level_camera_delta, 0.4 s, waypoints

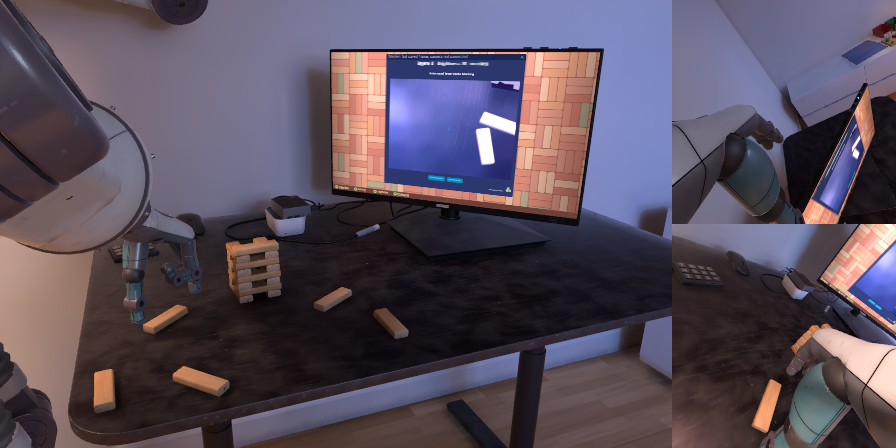R -267 379 761, 0 100 -1, 48 1 88, 66, tips 21 -1 153, 21 117 155, 9 54 93. L 101 -175 1161, 0 100 0, -86 0 -50, 119, tips 21 14 152, 30 -130 154, 6 -130 154. Camera 424, 0 32 95, 100 1 0

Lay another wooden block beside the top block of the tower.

R492507505501497501501t499500500i500499500m500500499 L500500499500500500500t500500500i500500500m500500500
